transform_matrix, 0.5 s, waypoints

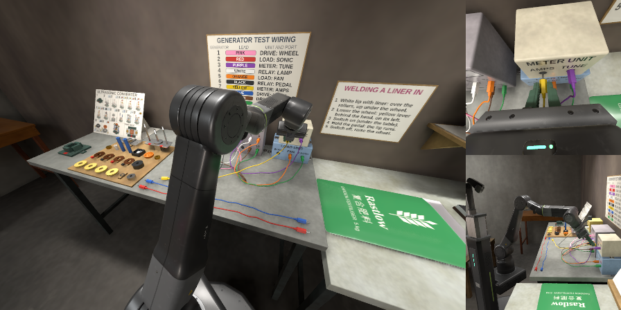R 196 -684 148, 31 -53 -79, -86 -50 0, 15. Base. Head -42 34. Camera -105 -62 500, 61 -55 -57, -67 -74 0
matrix: 0.394 -0.864 0.312 0.196 -0.684 -0.503 -0.529 -0.684 0.614 -0.004 -0.789 0.148; gripper: 0.015
base: 0.000 0.000 0.000
head: -0.739 0.601

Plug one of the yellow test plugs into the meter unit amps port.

matrix: 0.394 -0.865 0.312 0.206 -0.683 -0.503 -0.530 -0.701 0.615 -0.004 -0.788 0.149; gripper: 0.000
